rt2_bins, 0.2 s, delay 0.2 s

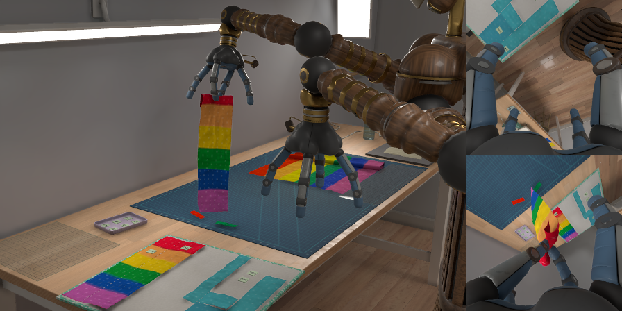R 760 -131 450, 3 34 -94, 11 94 34, 0, tips 0 5 177, 116 0 177, 1 23 177, -116 0 177. L 318 438 341, 0 0 -100, 0 -100 0, 195, tips 0 110 179, 110 0 179, 0 -110 179, -110 0 179. Camera 79 1729 787, 31 -91 -26, -95 -33 2

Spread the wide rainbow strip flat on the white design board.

0 128 131 128 129 127 128 255 128 128 128 128 128 128 128 128 128 128 128 128 128 128 128 128 128 128 0 128 128 128 128 128 128 128 128 128 128 128 128
